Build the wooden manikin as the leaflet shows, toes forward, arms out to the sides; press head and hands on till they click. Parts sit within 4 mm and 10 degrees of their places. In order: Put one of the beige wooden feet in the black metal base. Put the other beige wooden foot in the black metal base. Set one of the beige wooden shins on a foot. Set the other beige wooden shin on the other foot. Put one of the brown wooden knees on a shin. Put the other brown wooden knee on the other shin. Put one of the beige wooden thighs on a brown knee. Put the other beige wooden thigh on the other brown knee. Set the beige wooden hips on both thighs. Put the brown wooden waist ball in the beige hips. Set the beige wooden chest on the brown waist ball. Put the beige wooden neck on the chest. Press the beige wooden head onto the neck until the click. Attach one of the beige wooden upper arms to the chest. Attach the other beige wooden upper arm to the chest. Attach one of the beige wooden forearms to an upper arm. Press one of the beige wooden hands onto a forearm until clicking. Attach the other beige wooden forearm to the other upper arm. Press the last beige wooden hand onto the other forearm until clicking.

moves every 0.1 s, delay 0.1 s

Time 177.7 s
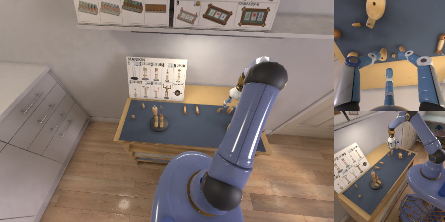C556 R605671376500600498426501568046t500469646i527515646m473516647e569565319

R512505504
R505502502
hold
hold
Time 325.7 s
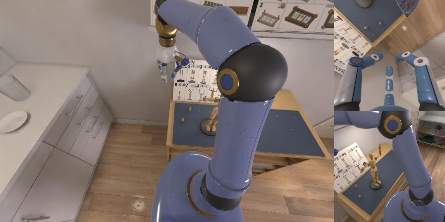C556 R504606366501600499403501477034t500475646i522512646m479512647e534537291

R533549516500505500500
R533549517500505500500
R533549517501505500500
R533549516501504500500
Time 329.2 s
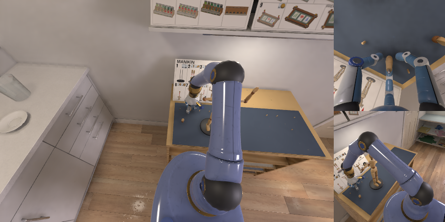C556 R541691384501600499400501495032t500476646i521512646m479512647e546569328

Rt500504500i496498500m504498500
Rt500504500
Rt500504500i496498500m504498500
Rt500504500i496498500m504498500
Rt500504500i496498500m504498500
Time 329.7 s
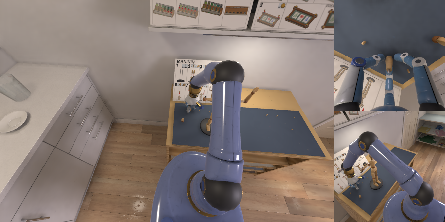C556 R541691384501600499400501495023t500481646i517510647m483510647e546569328

Rt500504500i496498500m504497500
Rt500504500i496498500m504497500
Rt500504500i496497500m504497500
Rt500500501i496497500m501500500
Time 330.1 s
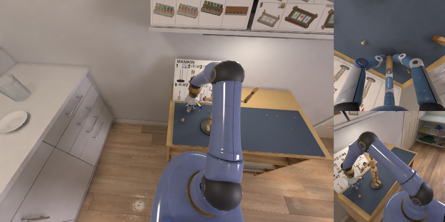C556 R541691384501600499400501495015t500485647i514508647m487507647e546569328

Rt500502499i497498498m504498498
Rt500506496i493496495m508496495
Rt500505497i495497496m507496496
R500498500m506497497
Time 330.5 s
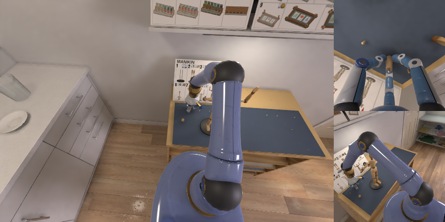C556 R541691384501600499400501495013t500485646i513507646m488507646e546569328

R500495500
R500491500
R500488500
R500482500
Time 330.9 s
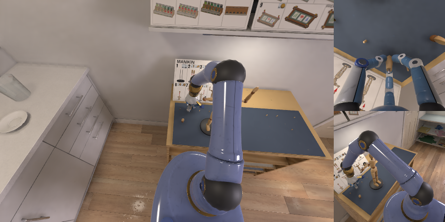C556 R541686384501600500400501495013t500485646i513507646m488507646e546567326

R500475500i494497497m506496497
R500466499
R500459499t500505498
R500452497i493496497
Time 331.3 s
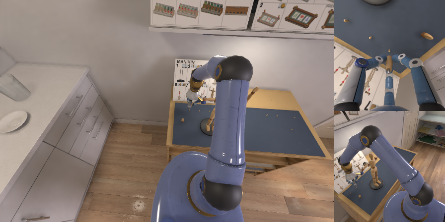C556 R541674384501600500400501495013t500485646i513507646m488507646e546559321

R501447494t500506497m507495496
R502442489i492496496
R502440484e495471467
R503440477499500499500m508496496
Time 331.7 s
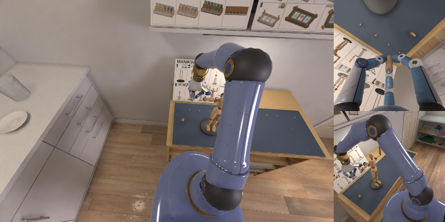C556 R542649379501600500400501496013t500485646i512508646m487506646e545547308

R503441472
R505443468
R505444465498500499500
R504447466
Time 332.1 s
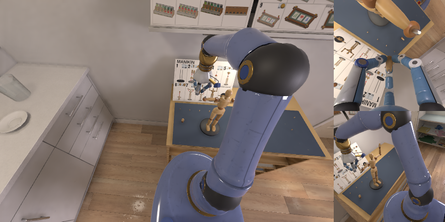C556 R544625366502600500400502496013t500485646i512508646m488507646e544536289

R504451468499500499500
R504462472499500499500
R504474477498500499500i493495497m508495496
R503486484
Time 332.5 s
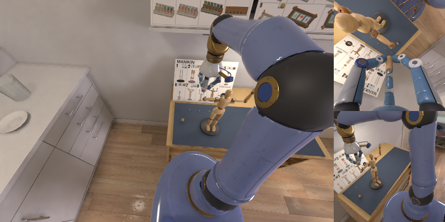C556 R545607354504600500400504496013t500485646i513508646m488507646e542531274

R502494490
R501501494
R500505498
R500504500
